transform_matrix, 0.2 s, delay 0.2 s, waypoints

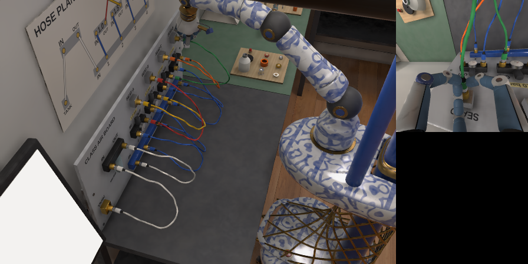R 707 -60 1096, 21 -25 -95, 43 89 -14, 6, tips 0 -9 131, 6 13 133, -10 -4 130. Base. Camera -54 1099 2029, 36 -59 -72, -86 -52 -1
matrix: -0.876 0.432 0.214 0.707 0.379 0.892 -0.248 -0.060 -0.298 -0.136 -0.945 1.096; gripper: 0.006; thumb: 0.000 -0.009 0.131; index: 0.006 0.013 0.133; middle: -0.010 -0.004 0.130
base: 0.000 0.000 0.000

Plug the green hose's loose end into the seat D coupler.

matrix: -0.870 0.439 0.222 0.720 0.385 0.888 -0.250 -0.057 -0.307 -0.132 -0.943 1.096; gripper: 0.005; thumb: 0.000 0.006 0.120; index: -0.013 -0.007 0.112; middle: 0.012 -0.007 0.114
base: 0.000 0.000 -0.001
